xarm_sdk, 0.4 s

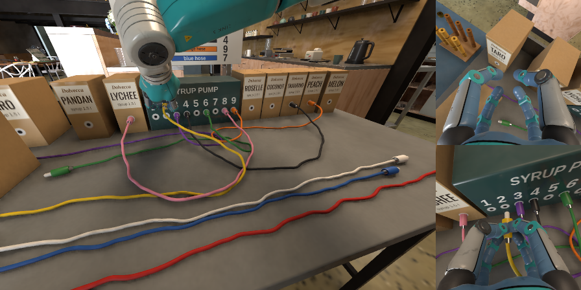R 608 -94 117, 73 -14 -66, -65 -42 -63, 6, tips 0 -3 119, 5 0 121, 0 16 121, -17 0 122. L 627 225 236, 73 17 -66, 67 -38 64, 25, tips 0 19 123, 19 0 123, 0 -19 123, -20 0 124. Base. Head -26 32. Camera 158 -39 241, 77 -37 -52, -43 -90 0
right.set_servo_cartesian([608.0, -94.4, 117.4, -136.4, -23.6, -77.8])
right.set_gripper_position(38)
right.move_thumb(0.0, -3.5, 119.1)
right.move_index(5.2, 0.0, 120.6)
right.move_middle(0.0, 15.6, 121.5)
right.move_ring(-16.8, 0.0, 121.6)
left.set_servo_cartesian([627.1, 224.6, 236.1, 136.1, -23.2, 81.0])
left.set_gripper_position(171)
left.move_thumb(0.0, 19.3, 122.9)
left.move_index(19.4, 0.0, 123.2)
left.move_middle(0.0, -19.5, 123.5)
left.move_ring(-19.6, 0.0, 123.5)
base.move(0.0, 0.0, 0.0)
head.move(-25.7, 31.6)

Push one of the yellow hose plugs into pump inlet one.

right.set_servo_cartesian([630.0, -58.5, 67.5, -135.2, -23.2, -72.0])
right.set_gripper_position(0)
right.move_thumb(0.0, 17.7, 101.2)
right.move_index(-28.9, 0.0, 85.7)
right.move_middle(-2.0, -20.5, 91.4)
right.move_ring(21.2, -2.0, 89.6)
left.set_servo_cartesian([627.2, 224.6, 236.0, 136.1, -23.2, 81.0])
left.set_gripper_position(169)
left.move_thumb(0.0, 18.9, 123.1)
left.move_index(19.4, 0.0, 123.3)
left.move_middle(0.0, -19.7, 123.7)
left.move_ring(-19.5, 0.0, 123.6)
